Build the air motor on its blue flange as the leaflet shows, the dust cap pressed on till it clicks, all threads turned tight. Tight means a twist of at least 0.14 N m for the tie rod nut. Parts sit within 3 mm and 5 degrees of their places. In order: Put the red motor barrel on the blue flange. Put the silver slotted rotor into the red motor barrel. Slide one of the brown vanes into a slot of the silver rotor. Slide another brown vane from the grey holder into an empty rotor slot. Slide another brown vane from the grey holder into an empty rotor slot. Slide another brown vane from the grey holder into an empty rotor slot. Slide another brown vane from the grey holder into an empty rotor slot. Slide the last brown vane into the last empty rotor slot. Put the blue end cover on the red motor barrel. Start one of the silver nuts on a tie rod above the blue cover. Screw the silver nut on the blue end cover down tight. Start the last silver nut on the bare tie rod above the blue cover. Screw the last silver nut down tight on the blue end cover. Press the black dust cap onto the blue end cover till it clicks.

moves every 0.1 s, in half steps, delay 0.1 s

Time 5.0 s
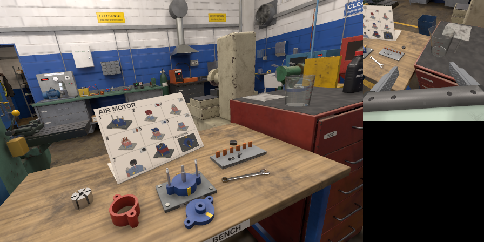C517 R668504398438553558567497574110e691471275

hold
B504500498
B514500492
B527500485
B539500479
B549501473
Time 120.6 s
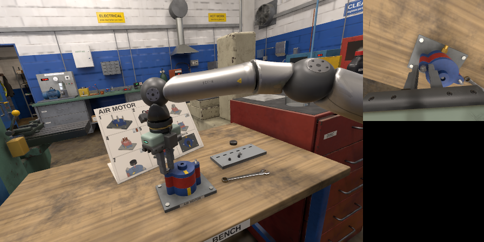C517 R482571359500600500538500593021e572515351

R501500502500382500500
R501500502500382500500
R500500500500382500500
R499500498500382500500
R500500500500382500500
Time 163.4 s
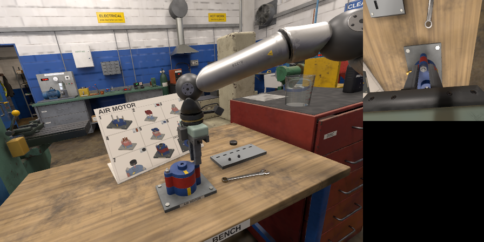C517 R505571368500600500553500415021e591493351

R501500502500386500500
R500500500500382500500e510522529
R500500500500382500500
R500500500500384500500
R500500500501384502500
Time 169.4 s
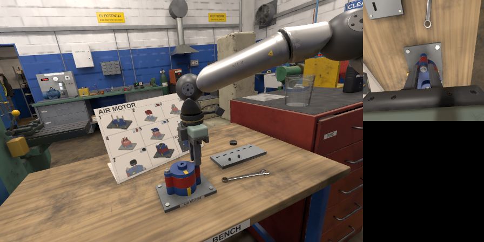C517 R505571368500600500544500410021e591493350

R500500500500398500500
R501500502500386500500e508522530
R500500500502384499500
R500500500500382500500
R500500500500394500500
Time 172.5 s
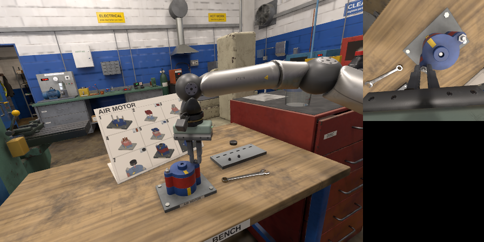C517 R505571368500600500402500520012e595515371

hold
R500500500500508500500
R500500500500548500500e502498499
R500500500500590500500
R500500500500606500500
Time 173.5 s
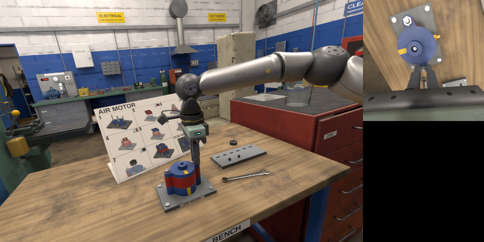C517 R505571368500600500503500600012e595507366

R502500499500612500500e497480484
R502500499500610500500
R502500499500610500500
R502500499499610498500
R502500499499610498500
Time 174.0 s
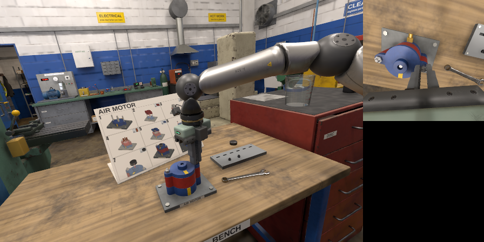C517 R505571368500600500589501546012e594501360

R502500499501610497500
R502500499501612497500
R502500499500604500500e494486483
R502500499500564500500
hold
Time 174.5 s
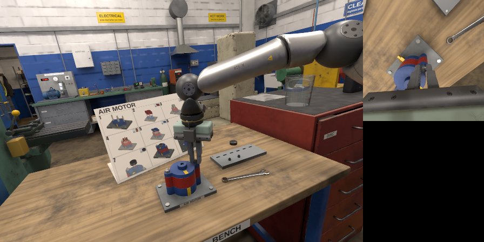C517 R505571368500600500591500458012e593496355

hold
hold
R500500500499518498500
R500500500499534498500
R500500500500540500500
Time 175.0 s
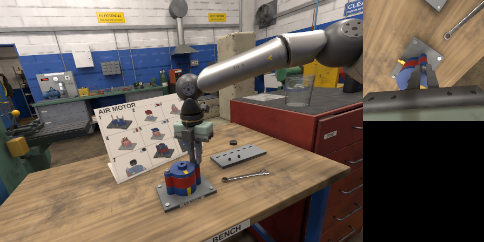C517 R505571368500600500584500445012e592496354

R500500500500542500500
R500500500502542499500
R500500500502540499500
R500500500500540500500
R500500500500540500500
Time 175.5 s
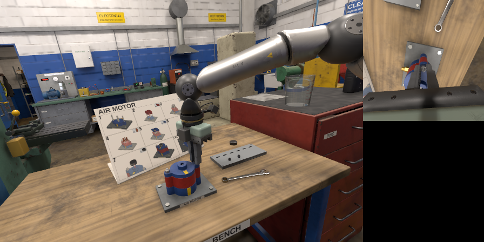C517 R505571368500600500556500417012e591494351

R500500500500542500500
R500500500500540500500
R500500500500530500500
R500500500500522500500
R500500500500518500500
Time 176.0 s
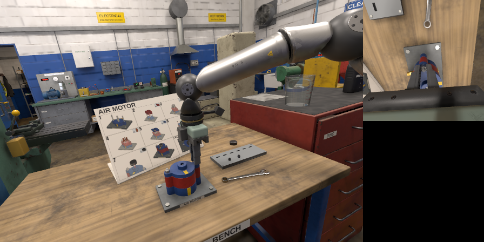C517 R505571368500600500529500404012e591492349

R500500500500516500500
R500500500500500500500
hold
hold
hold
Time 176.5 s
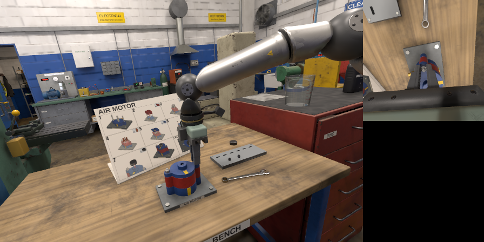C517 R505571368500600500527500404012e591492349

hold
R500500500500500500510
R500500500500500500509
hold
R501494502
R504484503502498499500
R512474516507490501500
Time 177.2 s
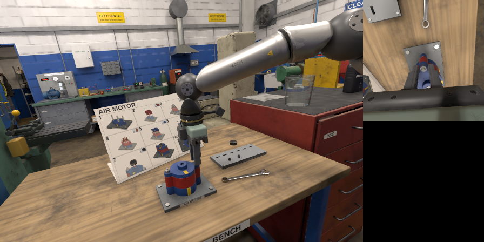C517 R505570369500600500527500404021e591492348

R522470531513480503507
R538474550520466504500
R550480567528454502506
R559486576533450499500
R561492579534448497506
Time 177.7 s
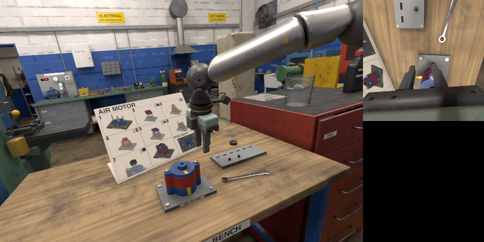C517 R516564384495598521558520421035e603483347

R562494581535448494500
R563494583538450490506
R562496581539450488500
R561496579539452485505
R564496580540454481500e537482489
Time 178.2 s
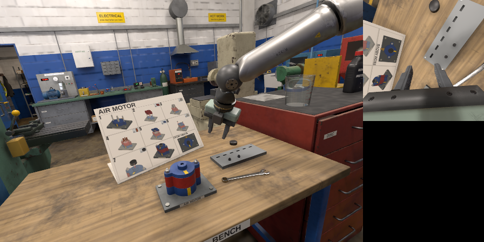C517 R531563404487588547587533462052e616475342

R561498579540456478503e530488492
R558510576539462479500
R553524567536466478500
R548540561534470479500
R544558554530476479500
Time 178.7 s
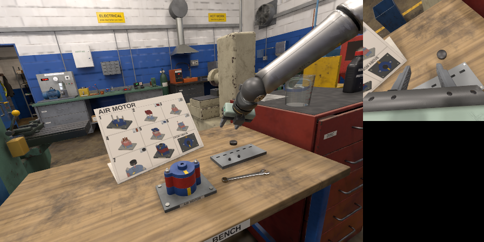C517 R547566424481569569598519508055e620474342

R535564545524480481500e494528547
R530562539522482485500
R520550528517488489500
R510536515510492493500
R504518507505496497500
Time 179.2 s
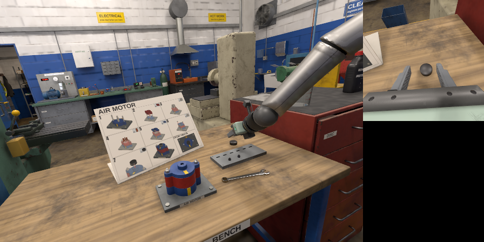C517 R556582435478558579596501526055e619482354

R504506503
R500500500
hold
hold
R499504503
R496510506
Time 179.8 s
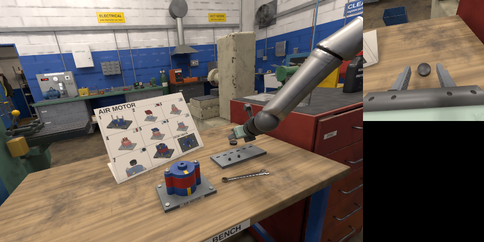C517 R556583435478557579596500527055e619482355

R497518513
R496526515
R497528517
R496524515
R496516511
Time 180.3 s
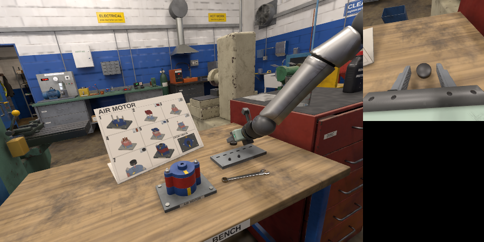C517 R555590439478557579596500527055e617487360

R499512507
R500506504
hold
hold
R500500500500500500460
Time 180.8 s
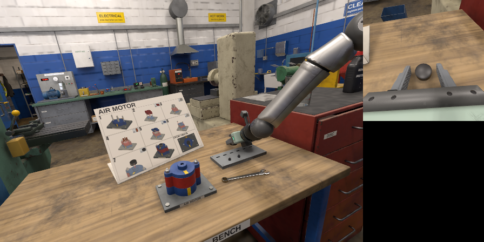C517 R555591440478557579596500527055e617489362

R500500500500500500460
R500500500500500500460
R500500500500500500490
R499496498500500500490
R499488498500500500490
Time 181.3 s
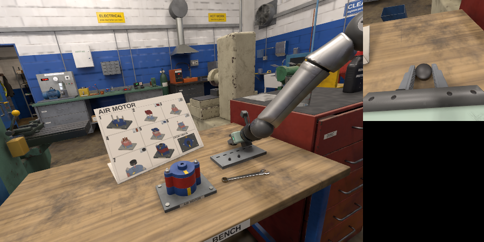C517 R555591440478557579596500527035e617489362

R496476495
R487460486500496500500
R478446473500490500500
R467434460500486500500
R458432451499484498500
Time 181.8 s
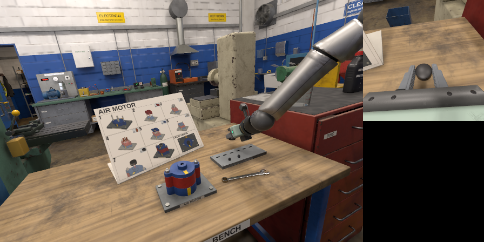C517 R550579435473557578594500533035e618481353

R450436444499482498500
R447446437500478500500
R441464429500476500500
R436480424500474500500
R433492422500472500500
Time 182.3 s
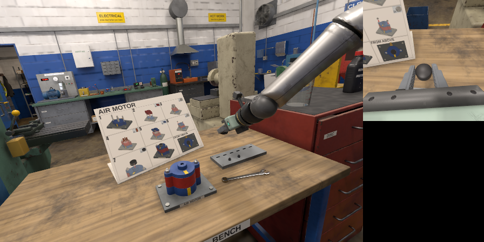C517 R535567417458557570585500552035e618473340

R431498418500472500500
R431500418500472500500
R433500417500472500500
R432500415498472501500e492504502
R432500415498472501500
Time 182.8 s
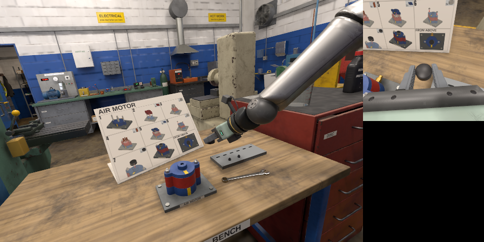C517 R516566393440557556569500573035e615473338

R433496417500472500500
R433490417501472502500
R434486419501472502500
R438484423500474500500
R449488436500478500500
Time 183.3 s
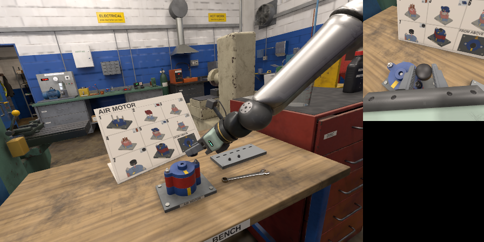C517 R496563369427557538546500589035e610474336

R464496453498484501500
R479504475498492501500
R491508487500496500500
R497506495
hold
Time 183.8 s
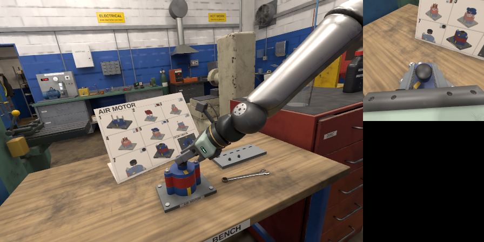C517 R492564364425557533540500592035e608475337

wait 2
R500502500
R500508500
R500512500
R500514500
R500514500
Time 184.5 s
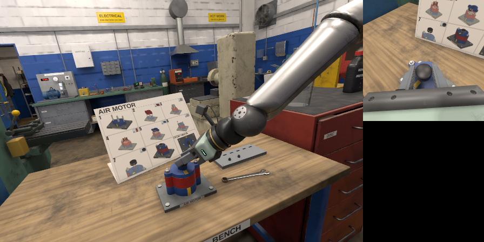C517 R492566364425557533540500591035e607477339

R500514500
R500514500
R500514500
R500518500
R500522500
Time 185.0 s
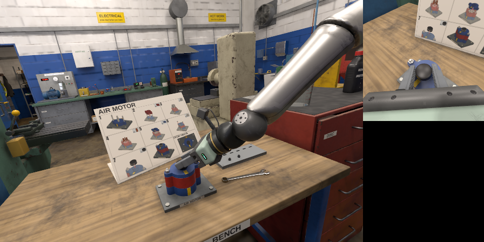C517 R492568364424555534541500591035e606478341

R500524500
hold
hold
R500514500
R500506500
R500504500
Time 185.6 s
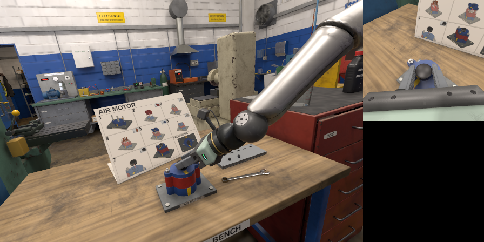C517 R492568364424556534540500591035e607478341

hold
hold
R500500500500500500500
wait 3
R500500500500500500516
hold
hold
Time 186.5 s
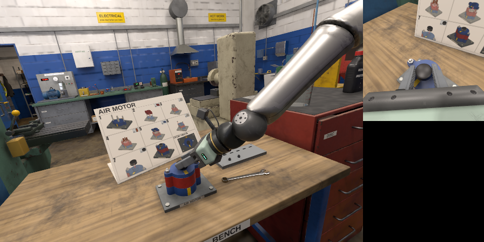C517 R492568364424556533541500591050e607478341

hold
R502498499
R507490496499500498500
R514476493499500498504
R520460490
R526444489500500500514
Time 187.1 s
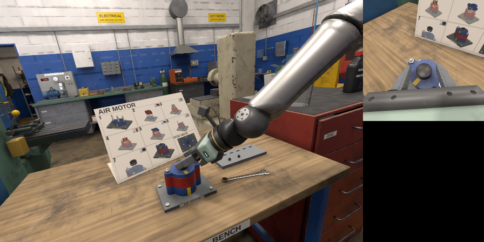C517 R494564363425557533540500591055e610474336

R528430489
R526430489500500500508
R520442490
R513460496
R505480497
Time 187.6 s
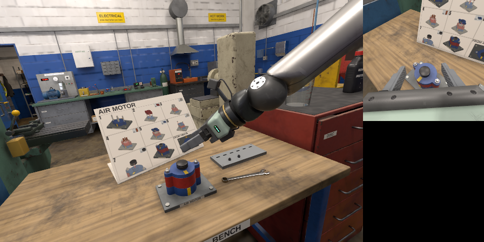C517 R501547360424556533540500592077e619465319

hold
hold
R500500500
hold
hold
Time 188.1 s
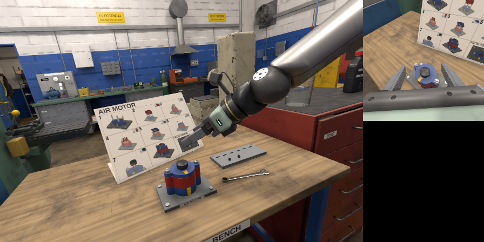C517 R501546360425557533540500591077e619465318

hold
hold
hold
hold
hold
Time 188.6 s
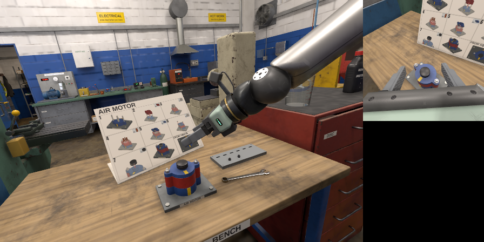C517 R501546360425557533540500591077e619465318

done
